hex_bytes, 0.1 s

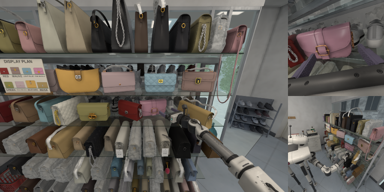R 173 322 661, -49 0 87, 87 1 49, 110. Base. Head 0 17. Camera 1496, 0 29 96, 100 0 0

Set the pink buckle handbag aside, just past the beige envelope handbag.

7F780684A80E800800000800800800800800
